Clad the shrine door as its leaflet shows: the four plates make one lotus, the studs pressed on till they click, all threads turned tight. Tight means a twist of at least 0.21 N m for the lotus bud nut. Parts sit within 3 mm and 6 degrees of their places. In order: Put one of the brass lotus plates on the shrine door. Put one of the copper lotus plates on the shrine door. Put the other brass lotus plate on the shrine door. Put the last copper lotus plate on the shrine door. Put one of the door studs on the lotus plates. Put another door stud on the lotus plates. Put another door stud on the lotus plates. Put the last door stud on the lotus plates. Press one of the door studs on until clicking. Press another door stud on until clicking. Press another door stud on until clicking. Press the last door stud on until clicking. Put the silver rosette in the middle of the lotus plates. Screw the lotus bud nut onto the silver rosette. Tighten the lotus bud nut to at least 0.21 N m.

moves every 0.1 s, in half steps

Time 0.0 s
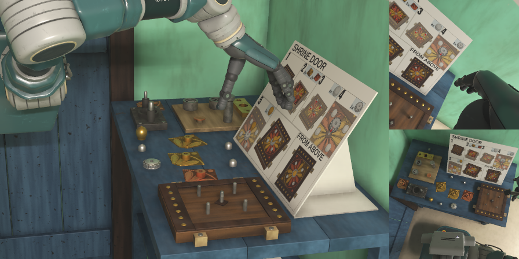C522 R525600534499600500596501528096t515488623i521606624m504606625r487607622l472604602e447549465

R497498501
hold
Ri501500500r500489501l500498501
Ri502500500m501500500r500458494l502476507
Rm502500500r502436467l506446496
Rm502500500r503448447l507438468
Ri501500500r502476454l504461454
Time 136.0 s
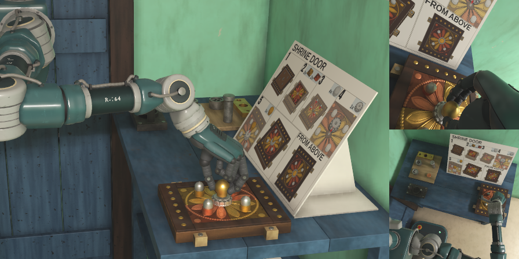C522 R515649548500600501599500483021t516527624i524564625m507564626r490541556l478542551e416598513

R493498505499602502500t503516496i498487496m499485494r500502499
R492498507499612502500
R492498507499620502500t500516496i498486496m499483493
R494498506498622504500
R494498506498622504500
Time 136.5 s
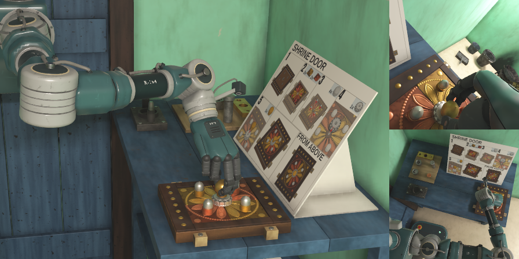C522 R515650548501600501539501408021t518527624i525563625m506562626r490543556l478542551e439593519

R493498505499624502500
R493498505499624502500e584484551
R493500508499622502500t498517495i497488496m500486494e572472548
R494498506499620502500e558466543
R494498506499584502500e536478529
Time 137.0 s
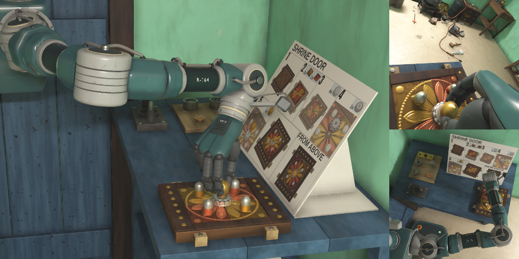C522 R514650548501600500437501423021t518525625i524563625m507561626r490543556l478542551e459587530

R497498505501538503500e516490513
Rt497519494i498489496m499488494
hold
Rt497516495i498491497m499489495
Rt499507499i499496499m499496498
Rt500500501i500501500m500501500
R497498505500496500500t500499500i500501500
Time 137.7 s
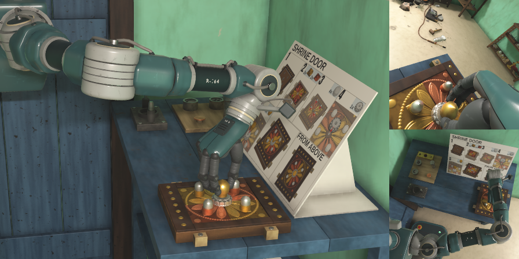C522 R514650548500600500424500434023t518524625i524563625m506562626r490543556l478542551e461586532

R497498505500494500500t500498500i500502500m501502500
R499498502500458500500t500498500i499501500m500502500
R503498499500412500500t500496500i499504500m500504500
R504498497500384500500t499492500i499510499m500513499r500499502l500500503
R503498499500378500500t498495499i500511499m499514498r500498506l501498505
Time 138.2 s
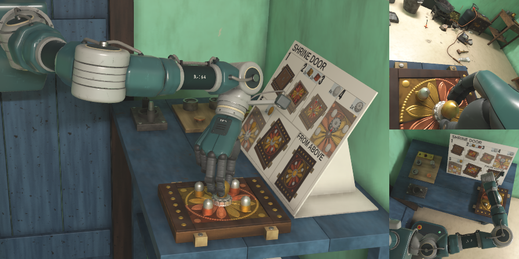C522 R515650548500600501467501406034t517520625i524570626m507568626r490543556l478542552e455587528

R499500502498378499500t498499500i500507500m499510499r500498504l501497504
R496498503498376499500i500501500m499501500r500498506l501498504
R496498503500376500500r500499505l500500502e389542453
R497498501500376500500i500498500m500497500l500500502
R499500502501380498500l500500502e387550472
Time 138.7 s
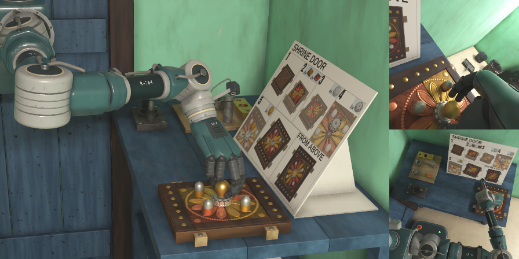C522 R515650548499600500569501428042t515519625i524575625m506576625r490540565l479540557e431595516

R497500501501386498500r500500501
R497500501503394499500r500500501e423510487
R498498499503406499500e452480492
R498496499501414498500l500500501
R500498500501416498500
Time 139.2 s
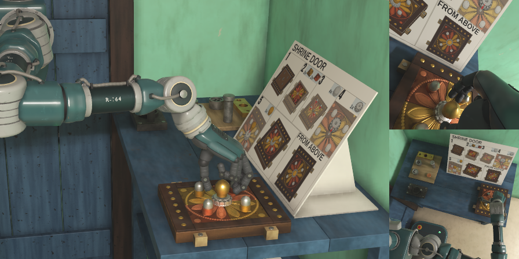C522 R515650548499600499599501511041t515519625i524575625m506575625r490540566l478539559e415596513

R500498500503418499500
R500498500503418499500
R499498502503414499500
R498500504502406501500
R498500504500400500500
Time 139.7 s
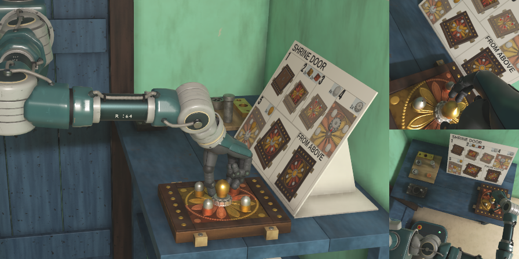C522 R515650548500600500564500577041t515519625i524575625m506575625r490540566l478539560e422595514

R499498502500390500500
R497498501500380500500
R498498504500376500500
R496498503499376502500
R496498503499376502500
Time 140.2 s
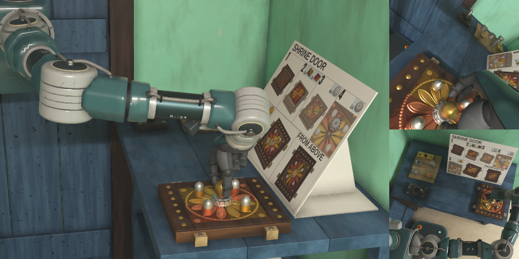C522 R515649548501600501467500594041t515519625i524575625m506575625r490540566l478539560e446592522

R496500503497376501500
R497500501497376501500
R496498500496376503500
R496498500496376503500
R497498501497390501500e523452524
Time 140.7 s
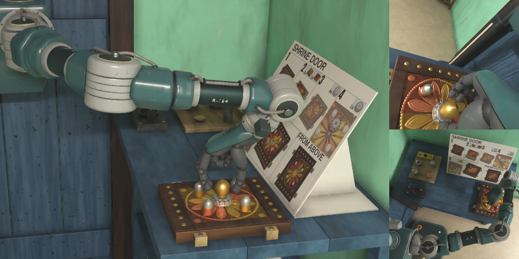C522 R515650548500600501401500513041t515519625i524575625m506575625r490540566l478539560e462590533

R498496499497434501500
R496498498497476501500
hold
hold
Rt500505500i500496500m500496500
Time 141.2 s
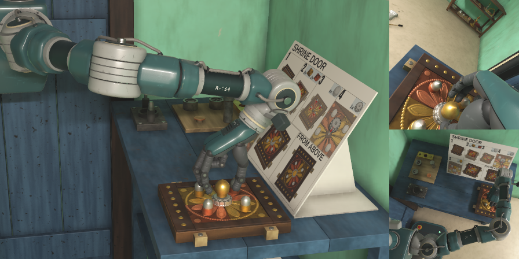C522 R515650548500600500401500484041t515519625i524575625m506575625r490540566l478539560e463586535

R498498504t500506500i500495500m500495500
Ri500495500
R497498501498502499500t500505499i500495500m500495500
R497498501t500505499i500495500m500495500
R497498501500502500500i500495500
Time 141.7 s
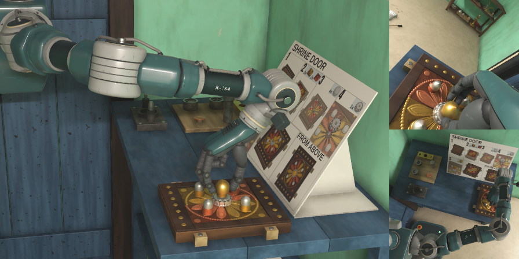C522 R515649548500600500401500485027t515526624i524567625m506568625r490540566l478539560e463586535

Rt500499500i500495500m500495500
R496498503500502500500i500499500m500495500
Rm500498500
R499500502501510498500t500509498i499496499m500498499r500500499l501500499
R499500502501550498500t501516496i499492498m500495497r500500497l501500497
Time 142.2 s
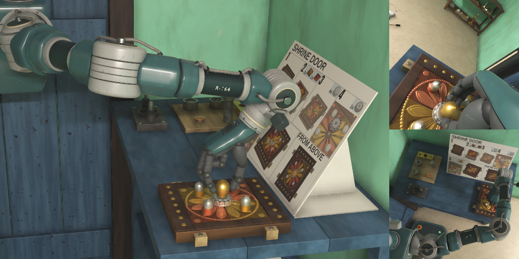C522 R515649548500600500401500488025t515525624i524565626m506565626r490540566l478539560e463586535

R497500501500594500500t501516496m500494497
R497500501500618500500i499491498m500493497r500500497e475510479
R497498501500622500500t502515496i498491497m500493497r500500497l501500498
R497498501499622497500t503517495i498490497m500492497l501500498
R497500501501622498500t503520494i498489496m499491496r500500497l500500498
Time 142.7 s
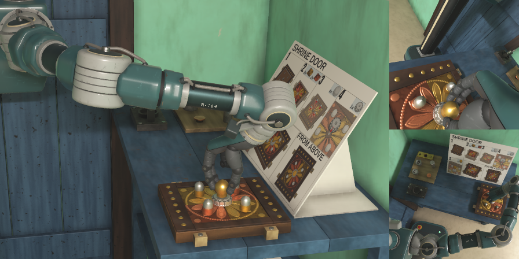C522 R515650548500600499434500575022t515527624i524564625m506564625r490540561l479540556e455589528

R497500501501624498500r500500497l500500498
R497500501501624498500l500500498
R497500501499624497500m500491497r500501497l500501498
R497500501499622497500
R497500501501614498500
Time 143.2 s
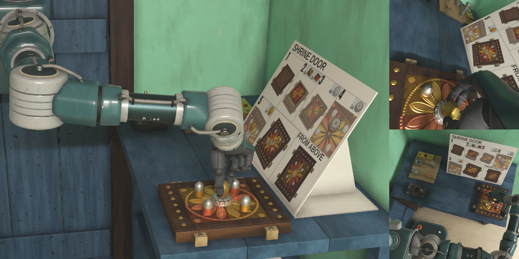C522 R515650548499600499536501593021t515527624i524564625m506564625r491540558l479540553e429594516

R497500501501604498500t503520494i498489497r499501499l500501498
R496500503499596497500e436522492
R496498503499590497500
R498498504499586497500r500502499
R498500504498584499500e487500499
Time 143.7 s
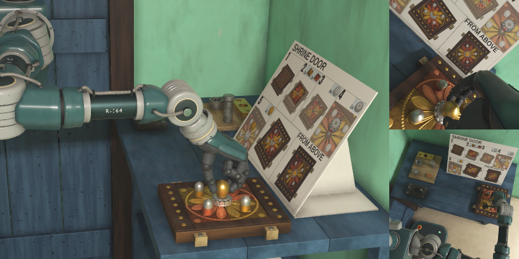C522 R515650548500600500594500534021t515527624i524564625m506564625r490542556l478541551e415597513

R498500504500584500500
R498498504500586500500
R498500504500592500500
R498500504498600499500
R499498502497608501500
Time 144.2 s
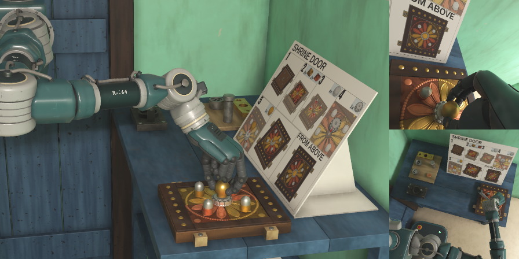C522 R515650548500600501590500456021t515527624i524564625m506564625r490543556l478541551e421596514

R499498502499616502500
R499498502499622502500
R499498502499624502500
R499498502499624502500
R499498502499624502500t505521494
